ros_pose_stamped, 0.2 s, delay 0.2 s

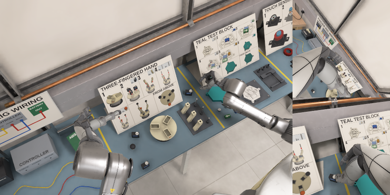R 679 -250 135, 44 49 -75, 75 -66 0, 17, tips 15 28 134, 17 74 136, 7 47 81, -11 43 72. L 582 342 629, 41 -83 -38, -71 -55 44, 104, tips 9 10 133, 25 -112 135, 7 -113 135, -11 -113 131. Camera 131 446 1407, 44 -27 -85, -59 -81 -5
right_pose: {position: {x: 0.6790, y: -0.2496, z: 0.1349}, orientation: {x: -0.852, y: -0.384, z: -0.324, w: 0.144}}
right_gripper: {position: 0.0167}
right_thumb: {thumb_x: 0.0148, thumb_y: 0.0277, thumb_z: 0.1342}
right_index: {index_x: 0.0167, index_y: 0.0739, index_z: 0.1358}
right_middle: {middle_x: 0.0067, middle_y: 0.0473, middle_z: 0.0807}
right_ring: {ring_x: -0.0107, ring_y: 0.0430, ring_z: 0.0716}
left_pose: {position: {x: 0.5818, y: 0.3416, z: 0.6293}, orientation: {x: 0.791, y: -0.255, z: 0.387, w: 0.401}}
left_gripper: {position: 0.1037}
left_thumb: {thumb_x: 0.0088, thumb_y: 0.0099, thumb_z: 0.1331}
left_index: {index_x: 0.0249, index_y: -0.1125, index_z: 0.1348}
left_middle: {middle_x: 0.0065, middle_y: -0.1125, middle_z: 0.1353}
left_ring: {ring_x: -0.0114, ring_y: -0.1132, ring_z: 0.1313}

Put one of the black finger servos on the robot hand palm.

right_pose: {position: {x: 0.6948, y: -0.2518, z: 0.0755}, orientation: {x: -0.853, y: -0.383, z: -0.326, w: 0.142}}
right_gripper: {position: 0.0168}
right_thumb: {thumb_x: 0.0146, thumb_y: 0.0272, thumb_z: 0.1341}
right_index: {index_x: 0.0166, index_y: 0.0740, index_z: 0.1358}
right_middle: {middle_x: 0.0066, middle_y: 0.0473, middle_z: 0.0807}
left_pose: {position: {x: 0.5818, y: 0.3416, z: 0.6293}, orientation: {x: 0.790, y: -0.255, z: 0.387, w: 0.400}}
